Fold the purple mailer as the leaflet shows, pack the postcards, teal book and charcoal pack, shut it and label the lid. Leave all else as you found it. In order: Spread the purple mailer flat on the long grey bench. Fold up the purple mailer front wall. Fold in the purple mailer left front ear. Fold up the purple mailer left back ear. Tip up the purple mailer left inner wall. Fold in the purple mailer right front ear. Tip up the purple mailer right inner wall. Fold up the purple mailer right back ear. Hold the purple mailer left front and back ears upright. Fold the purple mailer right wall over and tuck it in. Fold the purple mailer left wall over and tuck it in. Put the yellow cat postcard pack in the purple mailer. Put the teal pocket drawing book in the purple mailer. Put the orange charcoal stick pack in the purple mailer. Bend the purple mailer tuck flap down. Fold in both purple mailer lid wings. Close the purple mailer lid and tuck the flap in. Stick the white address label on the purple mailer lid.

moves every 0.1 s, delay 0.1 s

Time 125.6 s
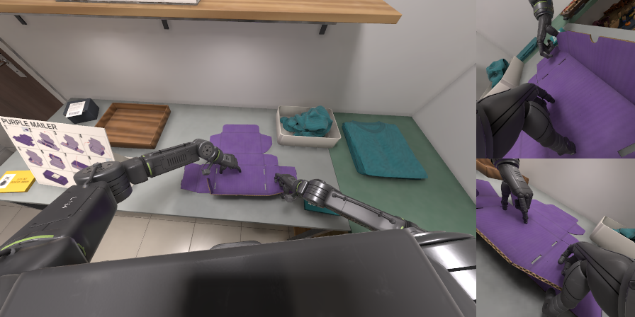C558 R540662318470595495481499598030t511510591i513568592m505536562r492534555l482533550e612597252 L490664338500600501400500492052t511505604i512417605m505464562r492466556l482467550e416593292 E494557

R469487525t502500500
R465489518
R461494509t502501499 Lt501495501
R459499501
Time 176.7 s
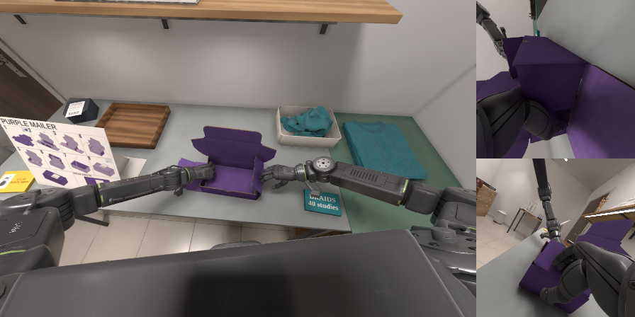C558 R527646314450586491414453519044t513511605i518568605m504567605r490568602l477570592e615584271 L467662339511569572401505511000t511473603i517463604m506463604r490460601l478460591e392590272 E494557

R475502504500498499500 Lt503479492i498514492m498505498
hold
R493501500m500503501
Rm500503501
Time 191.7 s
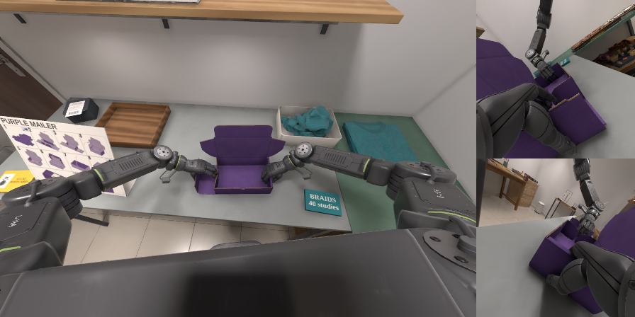C558 R533663324484597481402482492003t514533603i515549604m503549603r490548602l475551592e603587288 L465658326530595489405529491073t512507604i517421606m503420605r490422603l477422590e395587278 E494557

L511491500498500519500e506471524
L512492500498500521500t501490502
L512493500498500522500
L512494500498500523500t501490502i501500500
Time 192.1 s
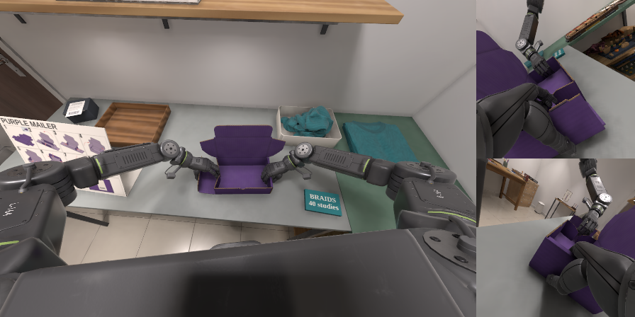C558 R533663324484597481402482492003t514533603i515549604m503549603r490548602l475551592e603587288 L467655326511599487401510490072t512506604i517421606m503420605r490423603l477421590e396579284 E494557

Rt500525487i502482492r500497499l502499500 L513493501498500521500t501489502i500501500
L515491501499500517500t501488502i500502500
L519488501499499509500t501486501i500503500m500501500
R501505498t500525486i499485493l501500500 L523486500500500501500t501485501m500502500
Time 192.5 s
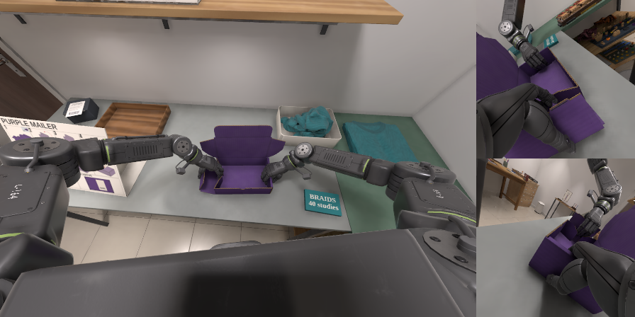C558 R533663324484597481402482492003t515533603i518549605m503549603r489548602l476550592e603587288 L470653326489598485401488490070t512504605i517423607m503420605r490423603l477421590e402571293 E494557

L526485500501500494500t501484501i500502500e507497506
L528485500501500489500t501482501i500502500m500502500
L522477500502500484500
L512463500502500480500t500486501i500499500
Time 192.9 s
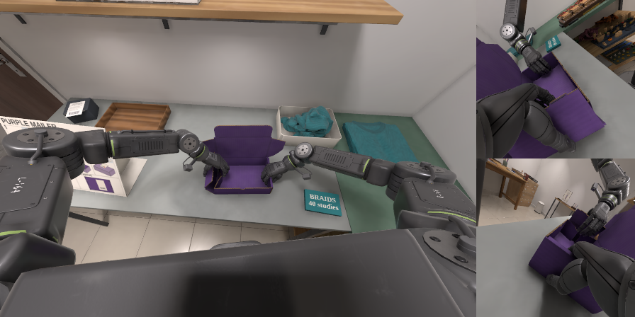C558 R533663324484597481402482493003t515533603i519549605m503549603r489548602l476550592e603587288 L477648327490598485401489490066t513502605i517426607m503422605r490423603l477422590e404568296 E494557

L498453500502500478500t500497500i500495499m500498500
L493460500502500483500t500500499i500499499m500502500r500504500l500504501
L493476499501500490500m500502500
Lt500497500i500503500m500503500r500504500l500504501
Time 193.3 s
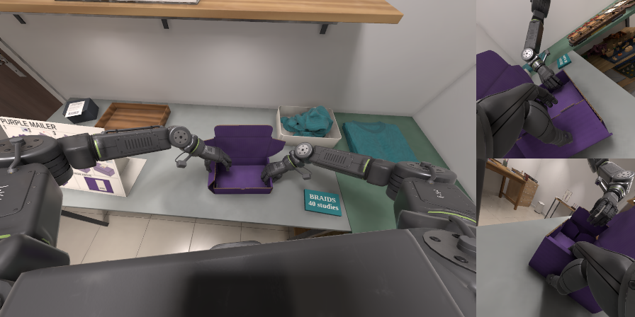C558 R533663324484597481402482492003t515534603i519550605m503549603r489548602l476550592e603587288 L479636326510599487401509490058t513494605i517424606m503422605r490424603l477422590e397569290 E494557

Lt500495500i500504500m500504500r500505500l500504501
Lt500503499i500500499m500501500r500498500l501500501
R500500500500500500500 Lt499505499
Lt499506499i500498500
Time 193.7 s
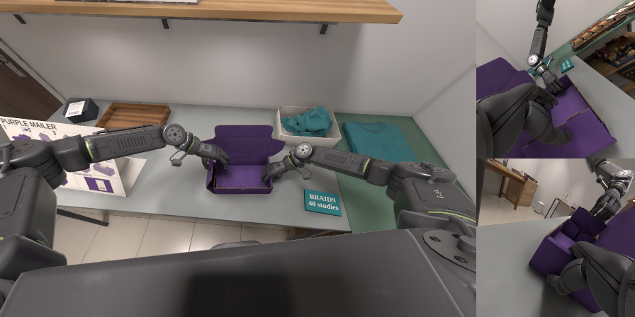C558 R533663324483597481402482493003t515534603i519550605m503549603r489548602l476550592e603587288 L478634326514598488401513490052t513492605i517428606m503426605r490429603l477427592e395569288 E494557

Lt500504500l500498499
Lt500502500
R500500499
Lt500499500
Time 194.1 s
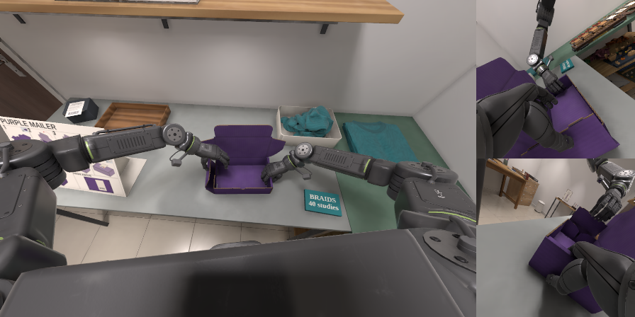C558 R533663324484597482402482492003t515534603i519550605m503549603r489548602l476550592e603587288 L478634326514598488401513490061t512499604i517425605m503425605r490425603l478424591e395569288 E494557

L500499499t500498500
R500503498497501501500 L494489498501500497500t500497500
R500505496495501502500t501525486i498484493l499501500 L486477497501500492500t500498500i500501500m500502500l500504501
R500506496495501502500 L472474494500499489500i500504500m500505500r500504500l500507501
L459479492499497488500
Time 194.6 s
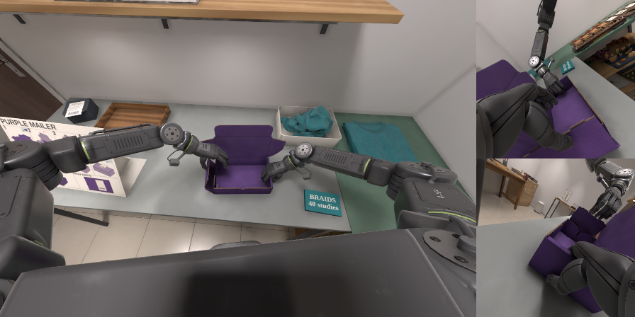C558 R533663324483597481402482493003t515533603i519550605m503549603r489549602l476551592e603587288 L477631326517598488402516490059t512498604i517426606m503426605r490425603l477424591e393569286 E494557

R500506496 L447491489498495489500i500504500m500505500r500504500
Rl502499500 L441503486498493490500t500496501i501500500m500501500r500504500e469503453
L438512483497493491500t501485500i500505500m500502500e473502454
L438517483497492492500t500495500i500503500
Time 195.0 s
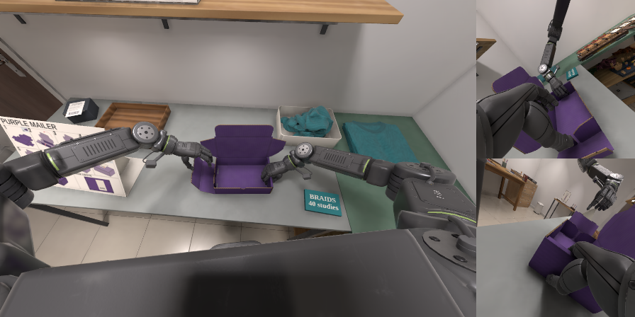C558 R533663324483597481402481493003t515533603i519549605m503549603r489548602l475551592e603588288 L463627323529595488405528486053t512497604i517430606m504431605r490429603l477431592e383570273 E494557

L442527486498494493500t500496500
L449538491499496494500
L464535495500499495500
Ri498484493r501496499l500501500 L480523498
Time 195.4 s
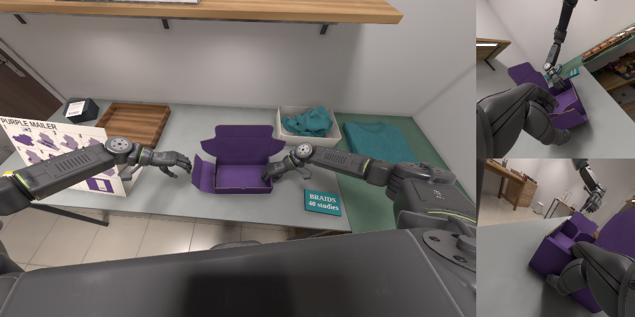C558 R533663324483597481402481493003t515533603i519549605m503549603r489548602l476551592e603588288 L445634319538592488409535479044t513489605i517433606m504432605r490431603l477431592e378572262 E494557

L492510499500500499500
hold
Ri500483492
hold
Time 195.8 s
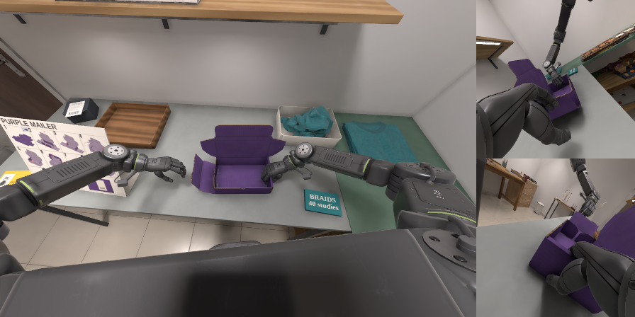C558 R533663324483597480402481493003t515533603i517549604m503549603r490548602l476552592e603588288 L440640318541591489410538479044t513489605i517433606m504432605r490431603l477431592e378575260 E494557

hold
Ri493487494m500495498l501500500
L502499500
Rt502527486i494486494 L503499500
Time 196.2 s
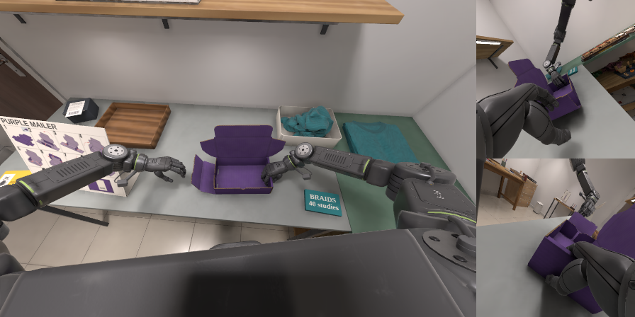C558 R533663324483597481402481494004t515532603i523549604m503548603r490547602l476552592e603588288 L440640318541591489410538478044t513489605i517433606m504432605r490431603l477431592e378575260 E494557

R501506497496500501500i498483492r500496498
hold
hold
hold
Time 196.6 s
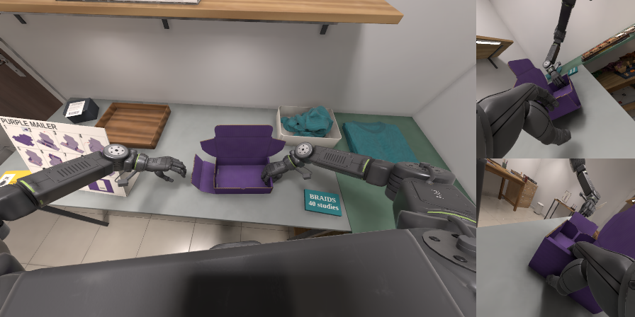C558 R533663324483596480402481493004t515533603i521549604m503549603r489548602l476552592e603588288 L440640318541591489410538478044t513489605i517433606m504432605r490431603l477431592e378575261 E494557

L505511502500500499500
L509522504500501498500
L512532505501501498500
L514534506501501498500
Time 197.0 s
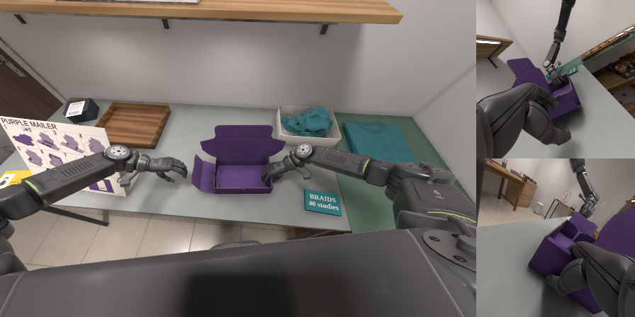C558 R533663324482596480402481493004t515533603i522549604m503549603r489547602l476552592e603588288 L441643319541590488410538479044t513489605i517433606m504432605r490431603l477431592e380577262 E494557

L520524504501501498500
L527510502501502498500
Rt503527485i495483492l502500500 L531497502501503498500
L533489501501504498500
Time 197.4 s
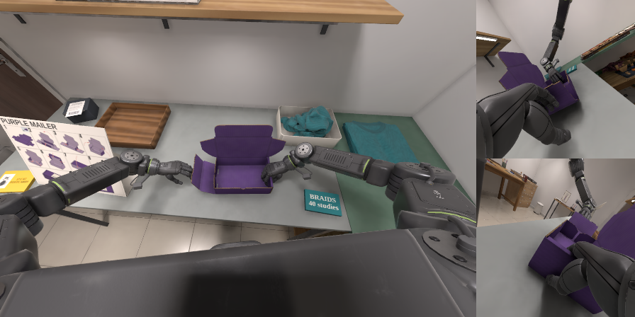C558 R533663324482596480402481493004t515533603i522549604m503549603r489547602l476552592e603588288 L447651320544589488411541480044t513489605i517433606m504432605r490431603l477431592e384583265 E494557

L533486502501505497500
Rt503527485i492482491 L534486502501506497500
L535489502500507496500
L536492502500508496500
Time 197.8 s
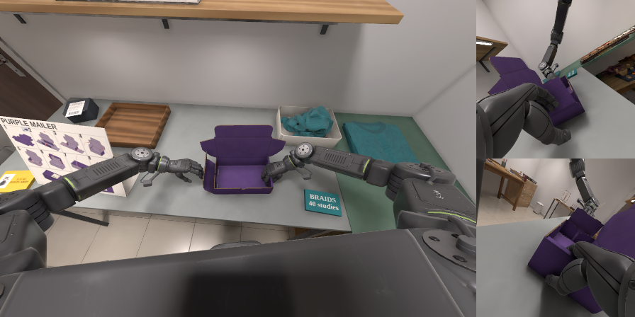C558 R533663324482597481402481493003t516532603i523549604m503548603r489547601l478552592e603588288 L457647321546588487411544485044t513489605i517433606m504433605r490431603l477431592e387584269 E494557

L536496502500508496500
Rt504527485i499482491l499500500 L536499502501508497500
Rt502526487i500486494m501496499r501497499l500498499 L537501502500506499500e520507519
L536503501500504501500r500499499e519505519
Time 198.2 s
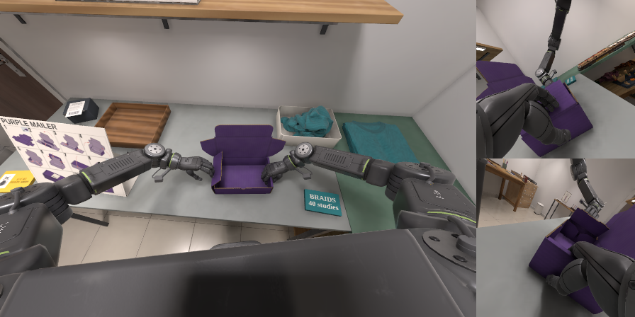C558 R533663324482596480402481493003t514533603i518549604m503549603r489548602l477552592e603588288 L468646322548586483412547493043t513489605i517433606m503433605r490433602l477431592e392588274 E494557

L530508502500503506500
L522511502500504510500m500498501
L513513502500503514500
L507513501500502517500t500498500i500503500m500502501r500503501l499502500
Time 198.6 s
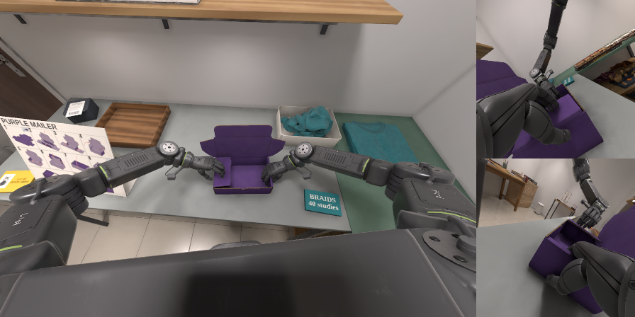C558 R533663324483596480402481493004t514533603i520549605m504549604r490548602l476550591e603588288 L477647322544588481410544497043t513489605i517433606m504433605r490432602l477431592e398588280 E494557

L504512501500501518500t500496500i500502500m500501500l499503500
L502511500500500517500t500492499i500504499m500502499r500506500l500505500
L501510500500500515500l500504500
L501508500500500513500t500492499i500504500m500503500r500501500l500505500
